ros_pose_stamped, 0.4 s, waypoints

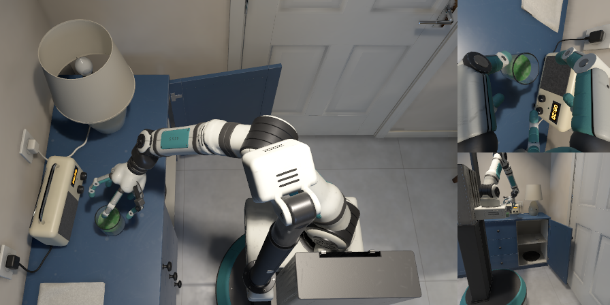R 178 609 959, -39 54 -74, 66 73 18, 113, tips 0 -65 147, 62 -20 147, 38 52 147, -38 52 147, -62 -20 147. Camera -232 305 2237, 40 -3 -91, -2 -100 3
pose: {position: {x: 0.1784, y: 0.6087, z: 0.9589}, orientation: {x: -0.307, y: -0.881, z: -0.205, w: 0.296}}
gripper: {position: 0.1130}
thumb: {thumb_x: 0.0000, thumb_y: -0.0653, thumb_z: 0.1468}
index: {index_x: 0.0617, index_y: -0.0198, index_z: 0.1470}
middle: {middle_x: 0.0377, middle_y: 0.0519, middle_z: 0.1471}
ring: {ring_x: -0.0377, ring_y: 0.0519, ring_z: 0.1471}
little: {little_x: -0.0617, little_y: -0.0198, little_z: 0.1470}

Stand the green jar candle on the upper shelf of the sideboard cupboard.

pose: {position: {x: 0.1680, y: 0.6136, z: 0.9546}, orientation: {x: -0.285, y: -0.896, z: -0.201, w: 0.276}}
gripper: {position: 0.1132}
thumb: {thumb_x: 0.0000, thumb_y: -0.0650, thumb_z: 0.1472}
index: {index_x: 0.0620, index_y: -0.0199, index_z: 0.1470}
middle: {middle_x: 0.0377, middle_y: 0.0522, middle_z: 0.1471}
ring: {ring_x: -0.0377, ring_y: 0.0522, ring_z: 0.1471}
little: {little_x: -0.0620, little_y: -0.0199, little_z: 0.1470}
